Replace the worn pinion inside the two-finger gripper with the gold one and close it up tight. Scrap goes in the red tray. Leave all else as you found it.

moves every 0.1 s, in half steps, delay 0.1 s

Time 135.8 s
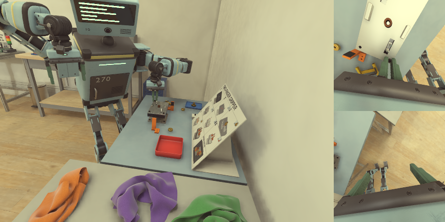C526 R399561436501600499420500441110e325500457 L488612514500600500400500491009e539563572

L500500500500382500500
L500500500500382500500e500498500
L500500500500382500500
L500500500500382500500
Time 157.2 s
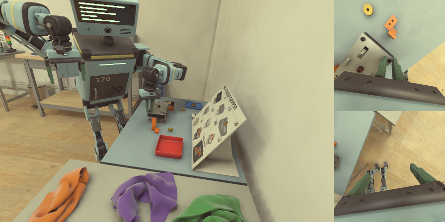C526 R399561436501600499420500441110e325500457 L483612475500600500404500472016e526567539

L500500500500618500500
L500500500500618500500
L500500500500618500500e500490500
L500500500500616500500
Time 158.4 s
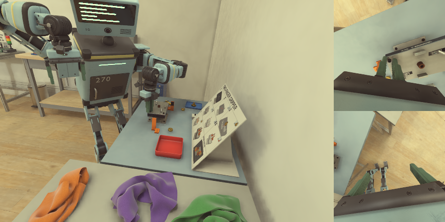C526 R399561436501600499420500441110e325500457 L483612475500600501572500569016e526563539

L500500500500616500500
L500500500498618501500
L500502500500618500500
L500500500500564500484
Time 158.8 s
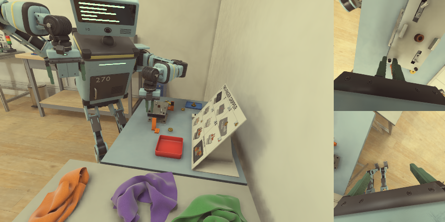C526 R399561436501600499420500441110e325500457 L483613475500600500599500488016e527562539

L500498500500472500500e500494500
L500500500500406500500
L500500500500384500500
L500500500500382500500e500502500
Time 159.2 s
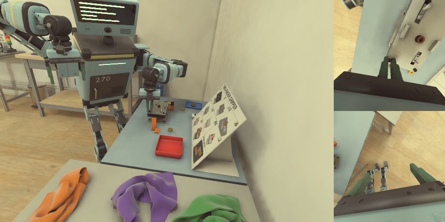C526 R399561436501600499420500441110e325500457 L483613475500600500599500515008e527562539

L500500500500382500500
L500500500500382500500
L500500500500382500500
L498500501500380500500e500500500
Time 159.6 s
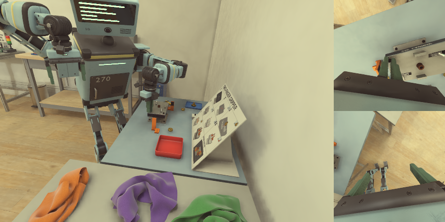C526 R399561436500600499420500441110e325500457 L483612475500600500560500580008e527563539

L499500498500382500500
L499500498500384500500
L499500498500382500500
L499500498500382500500e500502500
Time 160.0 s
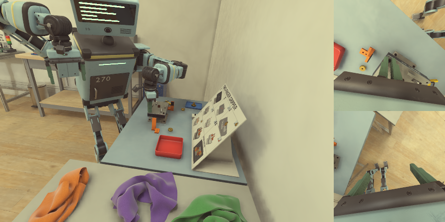C526 R399561436501600499420500441110e325500457 L483612475500600500465500594008e526564539

L499500498500382500500
L499500498500382500500
L499500498500382500500
L499500498500384500500e500504500
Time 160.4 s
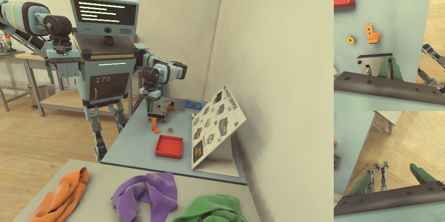C526 R399561436500600499420500441110e325500457 L483612475500600501405500532008e526566539

L499500498497382500500
L499500498499382498500
L499500498500382500500e499504498
L499500498498384501500
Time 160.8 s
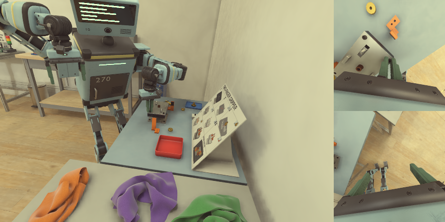C526 R399561436500600499420500441110e325500457 L483612475500600500415501447008e526567539

L502500499498382501500
L502500499498382501500
L502500499500382500500e500508503
L502500499500382500500
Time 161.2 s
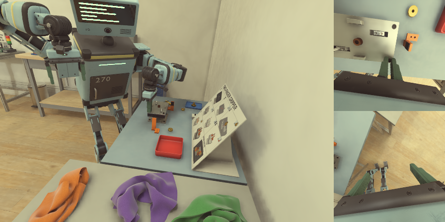C526 R399561436501600499420500441110e325500457 L483612475500600500487500401008e526569539

L500500500500382500500
L500500500499408498500
L500500500499456498500e500498500
hold
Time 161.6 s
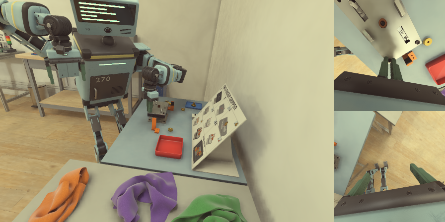C526 R399561436501600499420500441110e325500457 L483612475500600500557500418008e525571539

hold
hold
L500500500500550500510
L500500500500598500508
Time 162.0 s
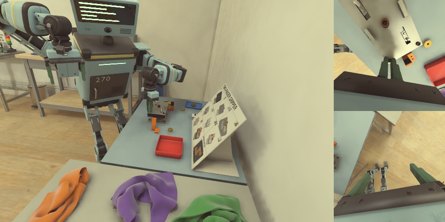C526 R399561436501600499420500441110e325500457 L483612475500600500555500416008e525570539

L500500500500616500500e503488500
L500500500500616500500
L502500499502618499500
L500500500502618499500
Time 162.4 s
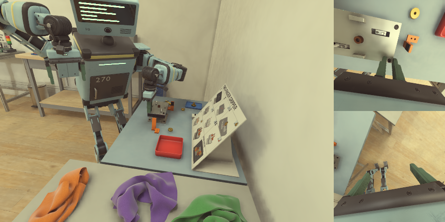C526 R399561436500600499420500441110e325500457 L483612475500600500483500401016e526569539

L500500500500618500500e503488500
L500500500500618500500
L500500500500618500500
L500500500500618500500
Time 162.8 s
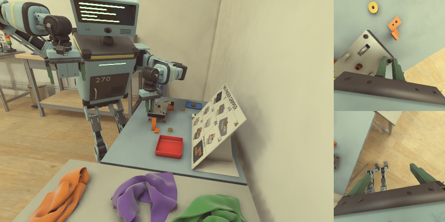C526 R399561436501600499420500441110e325500457 L483612475500600500408500461016e526567539

L500500500500618500500e501490502
L500500500500616500500
L500500500500618500500
L498502501502618499500
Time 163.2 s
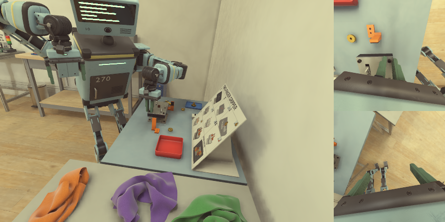C526 R399561436501600499420500441110e325500457 L483612475500600500412500547016e526565540

L500500500502618499500e502488499
L500500500500618500500
L500498500500616500500
L500500500500618500500
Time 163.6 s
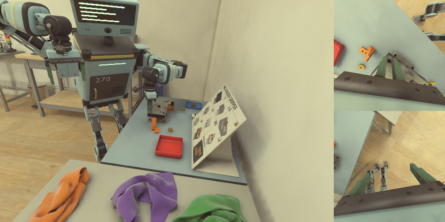C526 R399561436500600499420500441110e325500457 L483613475500600500481500598016e526564539

L500500500500618500500e501492502
L500500500500618500500
L500500500500618500500
L500500500500616500500e503496503
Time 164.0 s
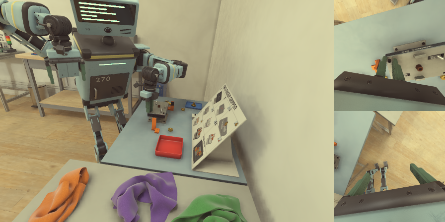C526 R399561436501600499420500441110e325500457 L483612475500600500555500583016e526563539

L500500500498618501500
L500500500500618500500
L500500500500618500500e501494502
L500500500500600500484
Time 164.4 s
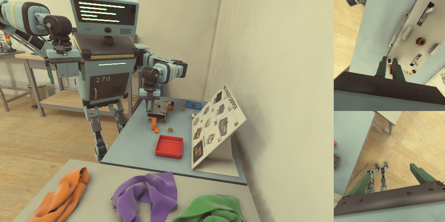C526 R399561436501600499420500441110e325500457 L483613475500600500600500499016e527563539

L500500500500518500500
L500502500500432500500
L500500500500390500500e500500500
L500500500500384500500
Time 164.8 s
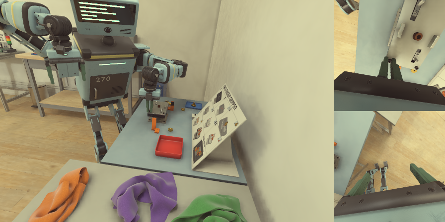C526 R399561436501600499420500441110e325500457 L483612475500600500600500505008e527562540

L500500500500382500500
L500500500500382500500e500502500
L500500500500384500500
L500500500500384500500
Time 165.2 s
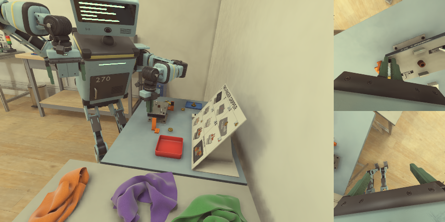C526 R399561436500600499420500441110e325500457 L483612475500600500559500580008e527563539

L500500500500384500500
L500500500500382500500e500502500
L500500500500382500500
L500500500500384500500
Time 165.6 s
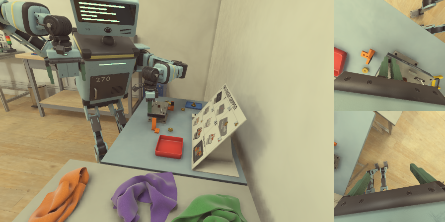C526 R399561436501600499420500441110e325500457 L483612475500600500486500599008e526564539

L500500500500382500500e500504500
L500500500500382500500
L500500500500382500500
L500500500500382500500
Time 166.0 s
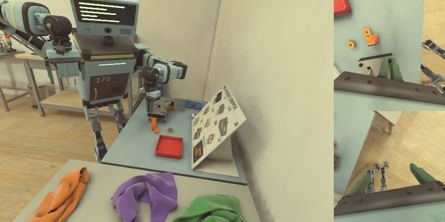C526 R399561436501600499420500441110e325500457 L483612475500600500409500542008e526565539

L500500500500384500500e500502500
L500500500500384500500
L500500500500382500500
L500500500500382500500
